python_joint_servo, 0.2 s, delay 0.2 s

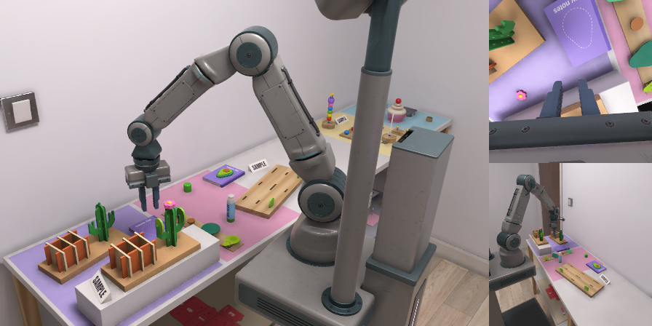R joints -19 24 3 111 -2 45 53, 491 173 142, 0 0 -100, -49 -87 -1, 22. Torso joints 504. Base. Camera -350 940 831, 51 -74 -45, -82 -58 2
arm.servo_j([-0.336, 0.419, 0.055, 1.936, -0.029, 0.781, 0.920])
arm.gripper.move(0.022)
torso.move(0.504)
base.move(0.000, 0.000, 0.000)

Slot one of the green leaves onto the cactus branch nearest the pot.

arm.servo_j([-0.238, 0.268, -0.022, 2.180, 0.008, 0.699, 0.942])
